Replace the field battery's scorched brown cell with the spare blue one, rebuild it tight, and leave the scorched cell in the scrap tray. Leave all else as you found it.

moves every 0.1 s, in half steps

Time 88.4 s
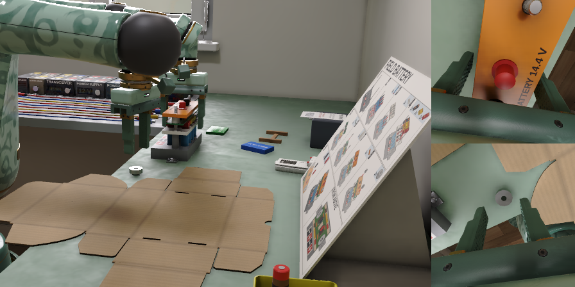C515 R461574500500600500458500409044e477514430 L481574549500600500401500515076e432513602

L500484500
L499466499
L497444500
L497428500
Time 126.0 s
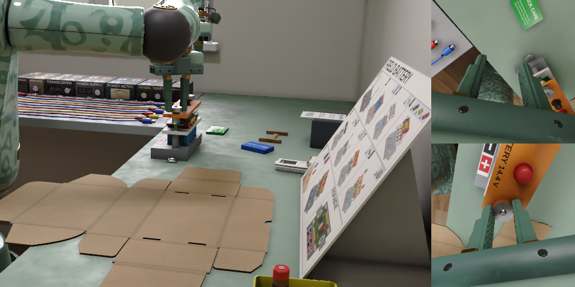C515 R478559531499600500594501534025e478513459 L483546599500600500555500416044e413482618

R500498500501610499500
R499498501501602499500
R499498501500564497500
R499498501500524497500
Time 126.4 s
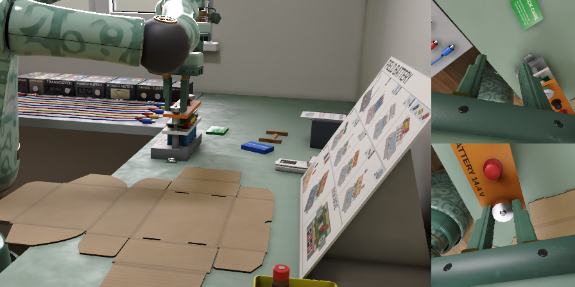C515 R478559531500600500597500475025e478517460 L483546599500600500555500416044e413482618

hold
hold
R500498500501510499500
R500498500501522499500
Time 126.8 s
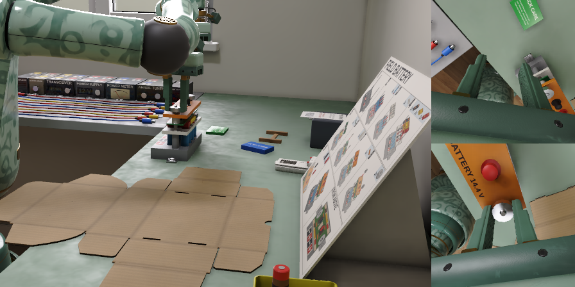C515 R478559531500600500595500469025e478518460 L483546599500600500555500416044e413482618

R500498500501534499500
R499498501501540499500e498516506
R499496501501536499500
R499496501501530499500
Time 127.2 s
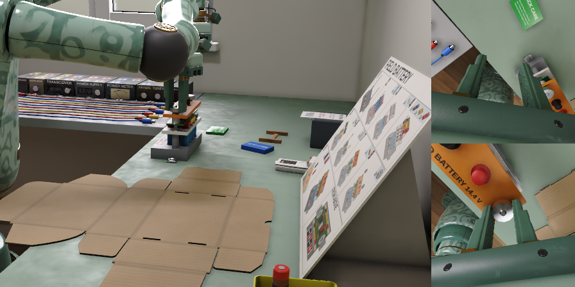C515 R478559531500600500584500446025e478520461 L483546599500600500554500416044e413483618

R500496500501518499500
hold
hold
R500496500500466500519
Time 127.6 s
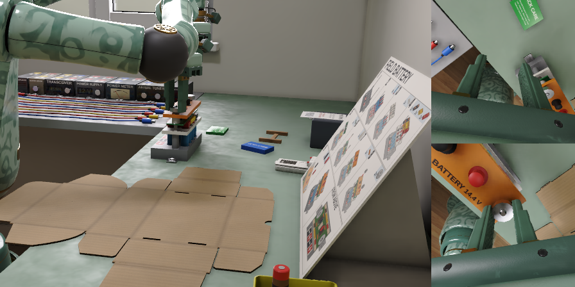C515 R478559531500600500583500445026e477521461 L483546599500600500555500416044e413483618

R499496501500430500500
R497498500499412499500
R499500499499406499500
R499500499500404500500
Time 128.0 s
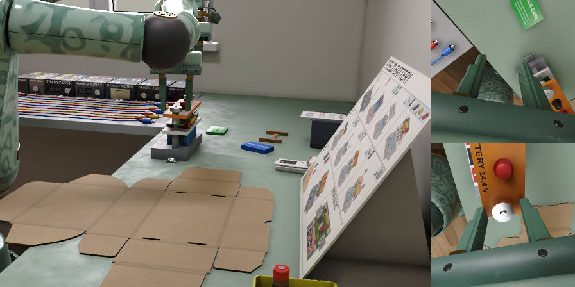C515 R478558531500600500600500509044e478515460 L483546599500600500555500416044e413483618

R499498499500404500500e502484494
R499498499500404500500
R500500500499402501500
R500500500499402501500
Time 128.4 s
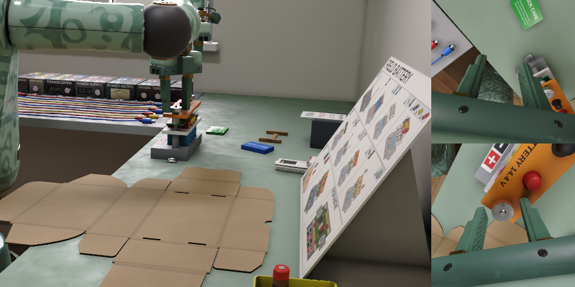C515 R478559531500600500575500567044e479511459 L483546599500600500555500416044e413483618

R499498499500404500500
R499498499500404500500
R499498499500406500500
R500498500500422500500
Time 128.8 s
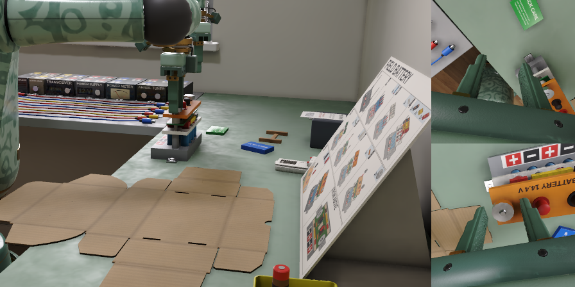C515 R478559531500600500511500599044e479506459 L483546599500600500555500416044e413483618

R499498499500442500500
R497498500500468500500
hold
R500498500500498500500
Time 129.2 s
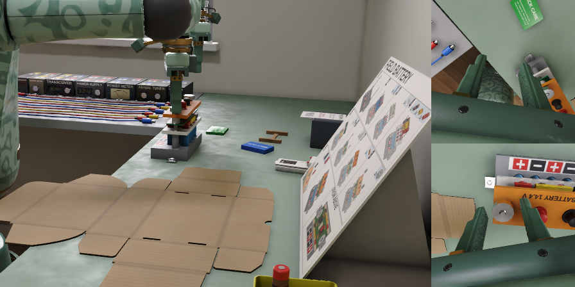C515 R478559531500600500484500599044e479504459 L483546599500600500555500416044e413483618

R500498500500500500460
R499498499500500500460
R499500499500500500461
hold
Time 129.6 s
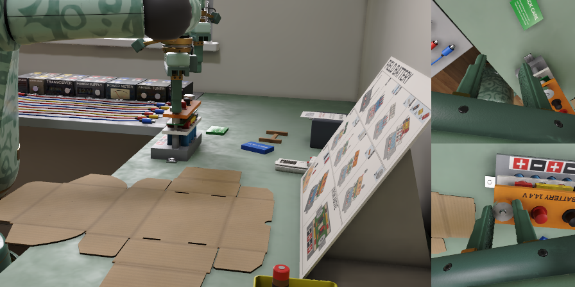C515 R478558531500600500483500599025e479504459 L483546599500600500555500416044e413483618

R497500500500504500500
R497500500500514500500
R497500500500524500500
R497500500500538500500
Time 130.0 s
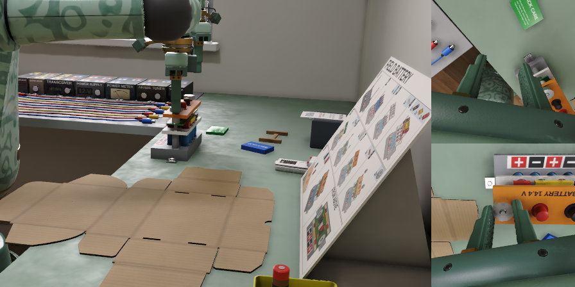C515 R478558531500600500492500600025e479504459 L483546599500600500555500416044e413483618

R497500500501548499500
R497500500501552499500
R499500501500550500500
R499500501500544500500
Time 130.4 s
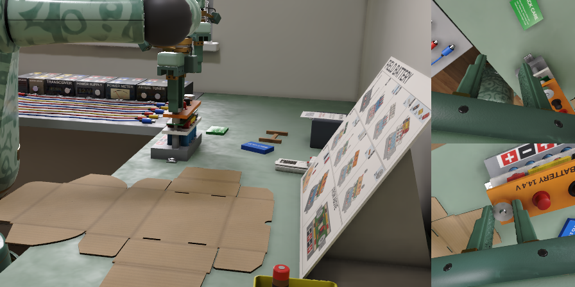C515 R478558531500600500529500596025e479506459 L483546599500600500555500416044e413483618

R499500501500536500500
R497500500500522500500
hold
hold
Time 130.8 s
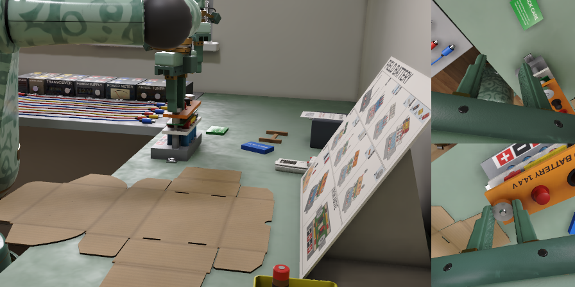C515 R478558531500600499540500592025e479507459 L483546599500600500555500416044e413483618

R499500501500504500519
hold
hold
R499498499
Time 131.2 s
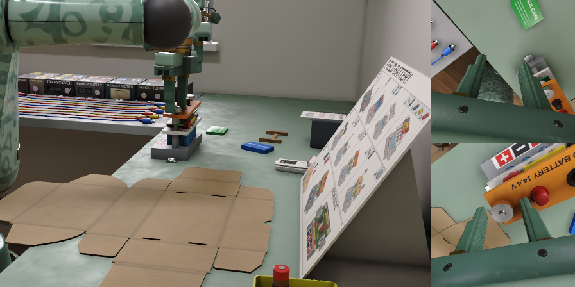C515 R478559531500600499541501591044e479507459 L483546599500600500555500416044e413483618

R499496499
R500484500 L500500494500494500500
R500468500 L499500489500488500500
R497450497 L499500477500480500500
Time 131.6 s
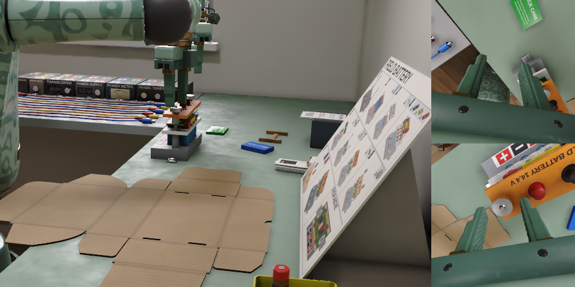C515 R478554531500600499542500591044e479505459 L483547598500600500560500420044e414482618

R497436495500496500520 L498502469500474500500
R496438486500490500500 L499502465500470500500
R494448479500484500500e499472483 L499502465500466500500e511500491
R491466471500476500500 L499504462500464500500
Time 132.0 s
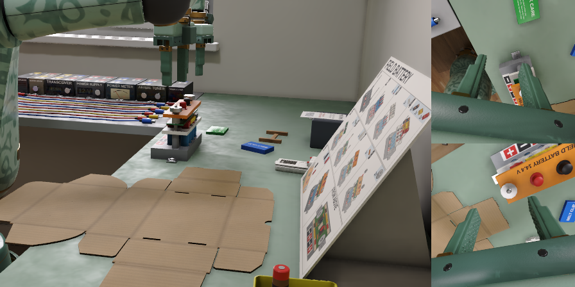C515 R477543528500600500535500594064e478497457 L483547591500600501575500434044e416481615

R488482465500472500500 L500506460500464500500
R486492458500468500500 L500502460499466499500
R486498456500466500500 L499502462497466500500e513496485
R486500458499466501500 L498504463499464501500e512500487
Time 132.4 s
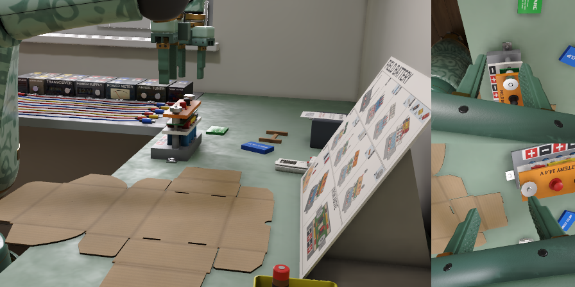C515 R474541519501600500509500600064e478496448 L483548582500600500591500459044e418479612

R486498458499466501500 L499504462500466500500e512500487
R486498456500466500500 L499502462500466500500e513490479
R486498456500466500500 L499502462500464500500e511488478
R485500457499466501500 L499504462500466500500e511490478
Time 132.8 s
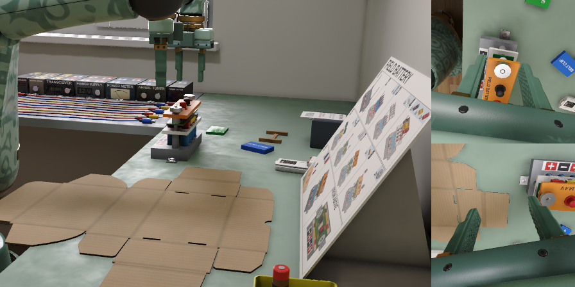C515 R471540509500600500483500598064e478495439 L483550573500600500599500485044e421478608

R488500460499466501500 L501504463500468500500e513486474
R488498462500468500500 L500504470500472500500
R486498464500472500500 L499508477500480500500
R491500474499480501500 L499522486499488501500
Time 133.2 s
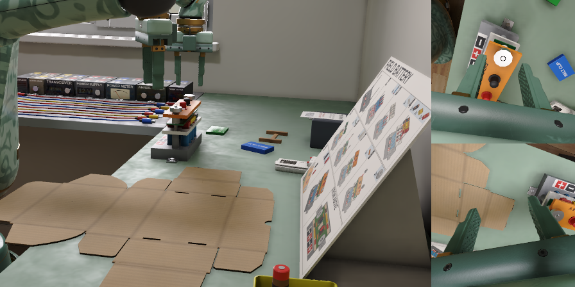C515 R469540502500600500463500593064e476494431 L483551568500600501600500502044e423475603

R496498483499488501500 L500532494499494499500
R497498492499494499500 L499536499499498499500
L499530501
R497500500500500500500 L500516500
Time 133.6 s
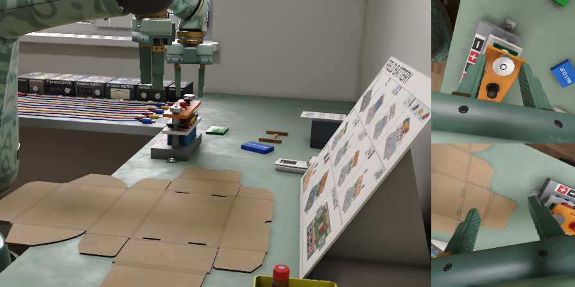C515 R468540500501600500457500590064e475493429 L483558567500600500600500505044e425479603

L500504500
hold
L497498500500500500460
L499498499500500500460
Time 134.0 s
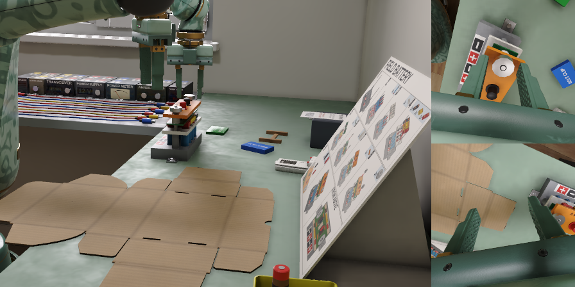C515 R468541500500600500457500590064e476494429 L483559567500600500600500505026e425479603

L500498500500500500461
hold
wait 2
L500498500500528500500
L500498500501558499500
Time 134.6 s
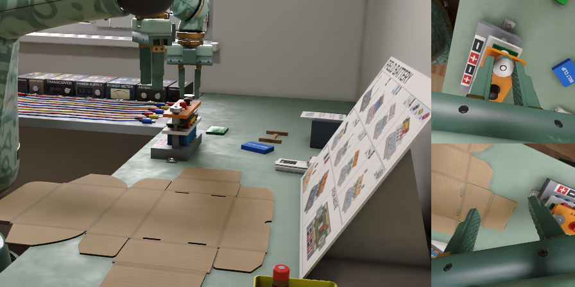C515 R468541500500600500457500590064e476494429 L483559567500600500600500503025e425480604

L500498500501582499500
L500498500501598499500
L500498500500608497500
L500498500500608497500
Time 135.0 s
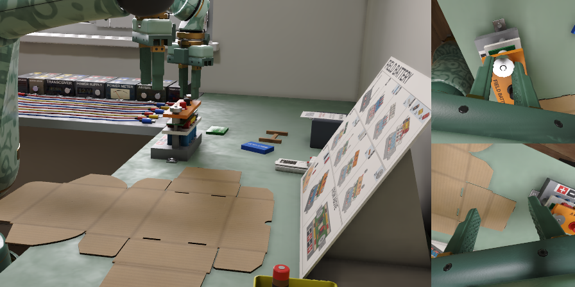C515 R468541500500600500457500590064e476494429 L483559567499600500575501434025e425487607

L500498500500608497500
L500498500500608497500
L500498500500608497500
L500498500500608497500
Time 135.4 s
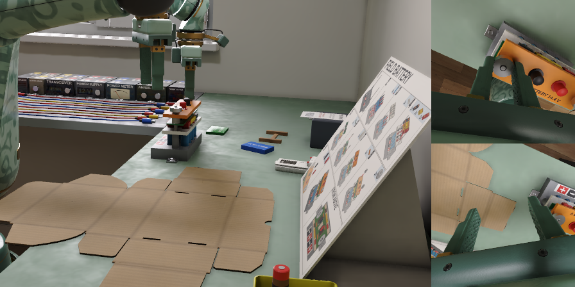C515 R468541500500600500457500590064e476494429 L483559567499600501503501400025e425494610

L500498500500608497500
L500498500500608497500
L500498500500608497500
L500498500500608497500
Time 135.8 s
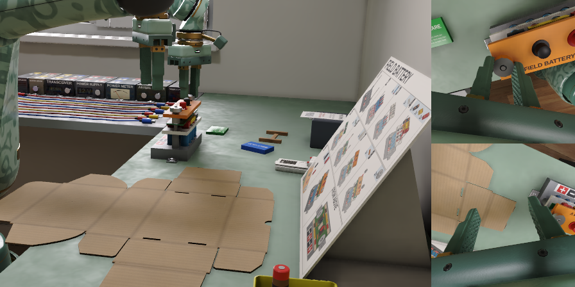C515 R468541500500600500457500590064e476494429 L483559567500600500437500422025e426501611

L500498500500610497500
L500498500501610499500
L500498500501608499500
L500498500500608497500
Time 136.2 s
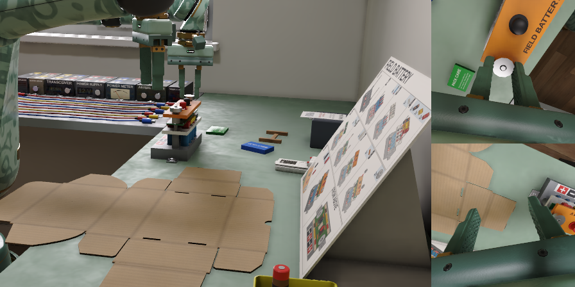C515 R468541500500600500457500590064e476494429 L483559567499600500400499503025e426508611

L499498501500608497500
L499498501500608497500
L499498501500608497500
L499498501500608497500
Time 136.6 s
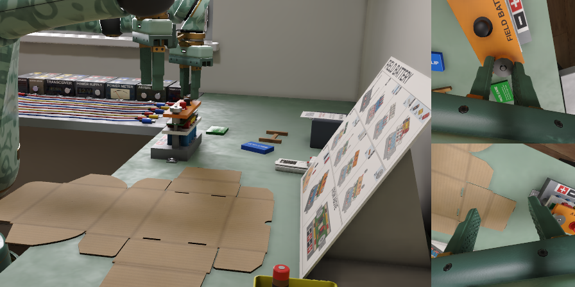C515 R468541500500600500457500590064e476494429 L484559567499600500427499568025e426514610

L499498501500608497500
L499498501500608497500
L497498503500610497500
L497498503499610499500
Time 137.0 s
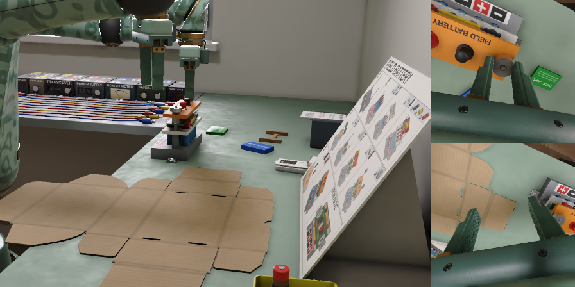C515 R468541500500600500457500590064e476494429 L484559567500600501510500600025e427520608

L497500503499608499500
L497500503500608497500
L497500503501608499500e500518494
L499500504501606499500
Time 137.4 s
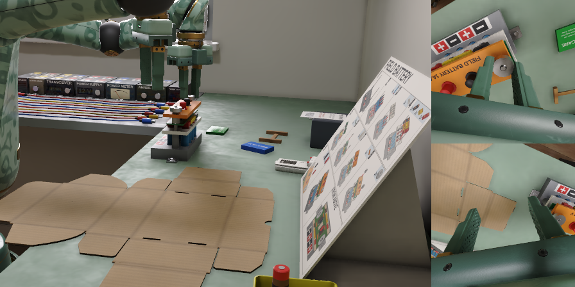C515 R468541500500600500457500590064e476494429 L484559567500600500579500562025e427526606

L499500504501600499500
L498500506501586499500
R499498501 L498500506501552499500
hold
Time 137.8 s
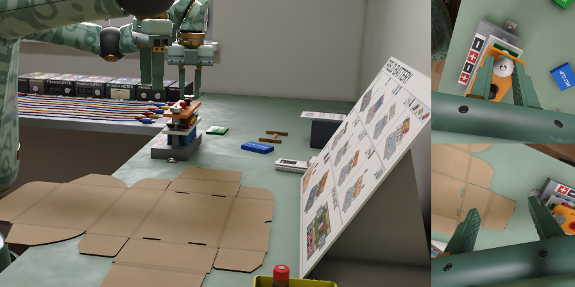C515 R468541500500600500457500590064e476494429 L484559567499600500600501509025e427530604

hold
L499500504501500499500
L499500504501494499519
L499498504501460499500
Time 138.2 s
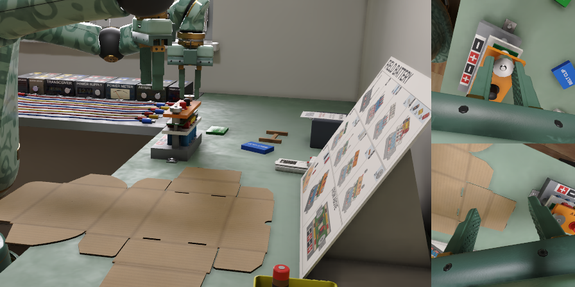C515 R468540500500600500457500590064e476494429 L484559567500600500600500506030e427530604

L497498503500422500500
L499498499500402500500
L499500499500394500500e499474513
L499500499500390500500
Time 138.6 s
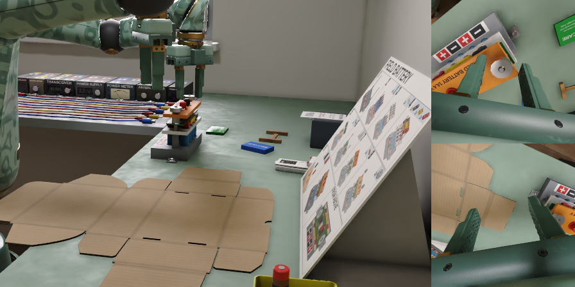C515 R468541500500600500457500590064e476494429 L483559567500600500573500568044e426524608

L499498499499390501500
L499496499499390501500
L499498499500390500500
L499498499500390500500
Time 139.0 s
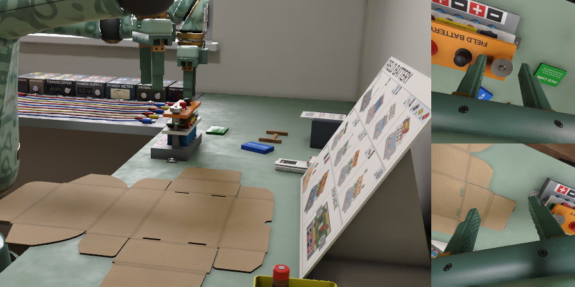C515 R468540500500600500457500590064e476494429 L483559567500600500499500600044e426517610

L500498500499390501500
L500498500499390501500
L499498499500390500500
L499498499500390500500
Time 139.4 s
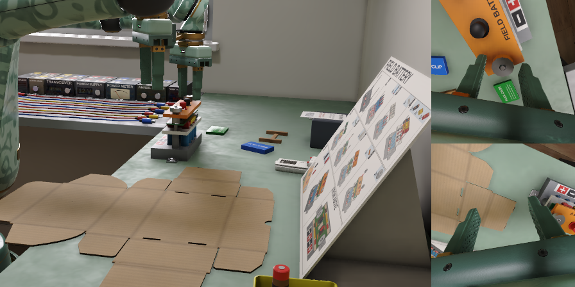C515 R468541500500600500457500590064e476494429 L484559567500600500432500574044e426510611

L499498499499390501500
L499498499499390501500
L499498499499390501500
L499498499499390501500
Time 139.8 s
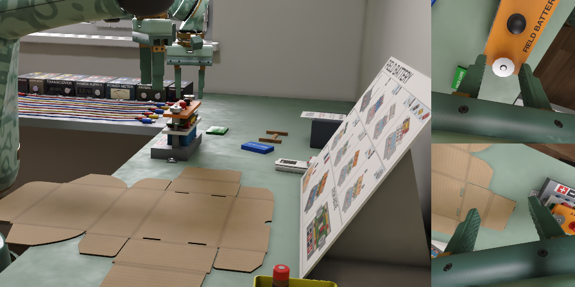C515 R468540500500600500457500590064e476494429 L483559567500600500401500489044e426503611

L499498499499392501500
L500498500500410500500
L499498499500434500500
L499500499499464501500
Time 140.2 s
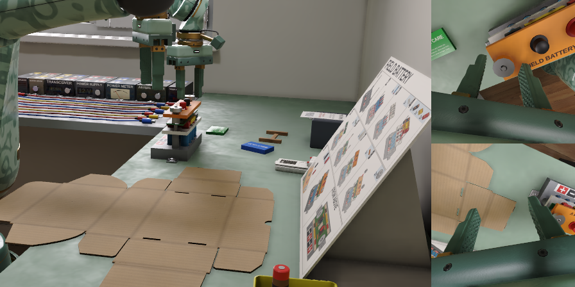C515 R468540500500600500457500590064e476494429 L484559567501600500426501433044e425497611

hold
L499498501
L499498501500500500460
L500498500501500499460
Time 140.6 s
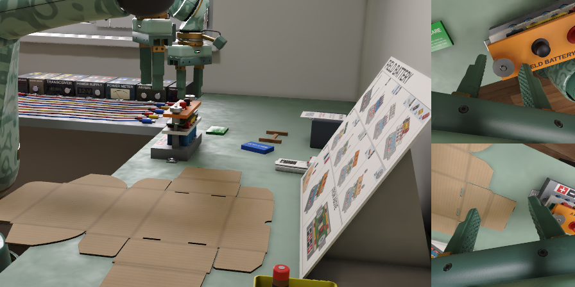C515 R468540500500600500457500590064e476494429 L483559567500600500433500425044e425497611

L499498499500502500460
L500498500500502500490
L500498500500506500490
L500498500500532500490
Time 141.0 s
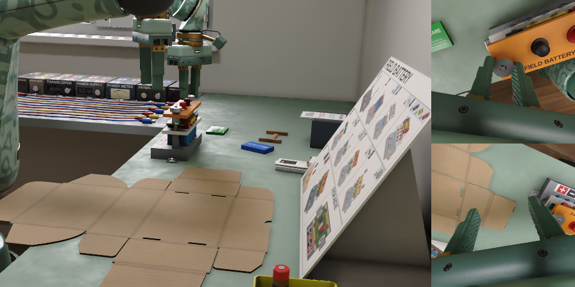C515 R468540500500600500457500590064e476494429 L483559567500600500433500426025e425497611

L500500500501564499500
L500500500501590499500
L499498501501604499500
L499498501500610497500
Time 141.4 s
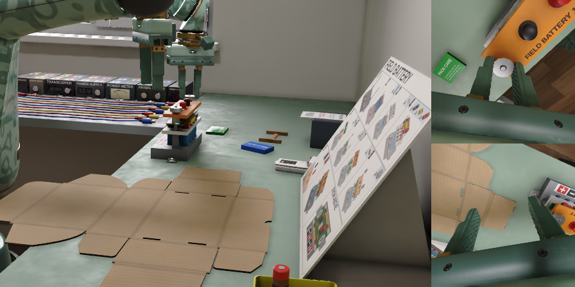C515 R468540500500600500457500590064e476494429 L483559567499600500405499469025e426502611

L499500501500612497500
L499500501500612497500
L499500501500612497500
L499500501500612497500
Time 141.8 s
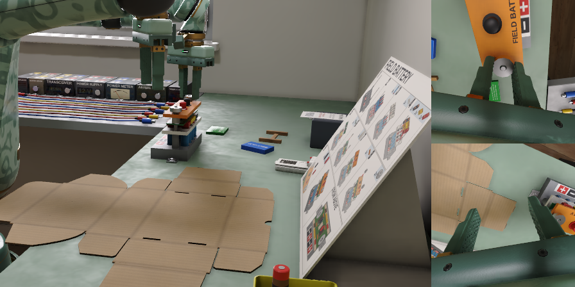C515 R468540500500600500457500590064e476494429 L483559567499600500419499559025e426509611

L499500501500612497500
L499500501500610497500
L499500501500612497500
L499500501500612497500
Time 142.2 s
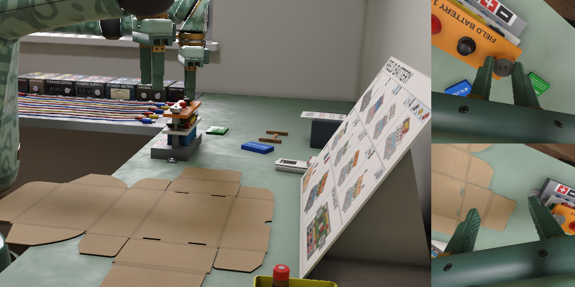C515 R468541500500600500457500590064e476494429 L484559567499600501478499598025e427516610

L497500503500612497500
L497500503499612499500
L497500503500612500500
L499500504501612499500e502538486
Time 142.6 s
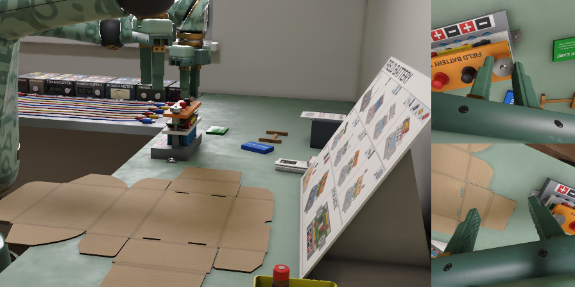C515 R468541500500600500457500590064e476494429 L484559567500600500566500575025e427522608

L499500504500610497500
L499500504500600497500
L499500504501582499500
L499500504501548499500
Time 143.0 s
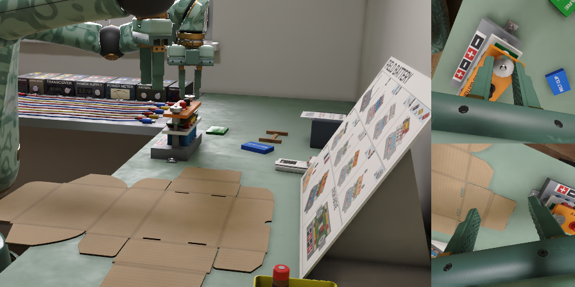C515 R468540500500600500457500590064e476494429 L484559567500600500598501519025e427529605

L499500504501518499500
hold
hold
L499500504501464499519
